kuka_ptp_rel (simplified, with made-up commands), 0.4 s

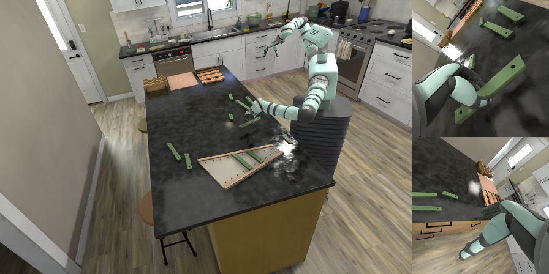R joints 144 76 -94 126 -112 104 -125, 378 -156 342, 0 0 -100, 98 -20 0, 81, tips 13 -10 103, 18 89 104, 3 90 105. L joints 21 88 -20 112 108 -56 4, 445 356 60, 0 -1 -100, -80 60 0, 22, tips 13 -20 104, 18 -54 105, 4 -55 105. Torso joints 272. Base. Camera 199 1666 976, 33 -72 -61, -94 -33 -12

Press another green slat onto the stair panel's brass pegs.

R: PTP_REL {A1 0.06, A2 0.05, A3 -0.02, A4 -0.16, A5 0.03, A6 0.04, A7 -0.21}
L: PTP_REL {A1 -11.91, A2 8.89, A3 5.66, A4 -6.11, A5 -2.67, A6 10.01, A7 9.14}
L: GRIP(6.7)
SET_torso({t1 -0.8})
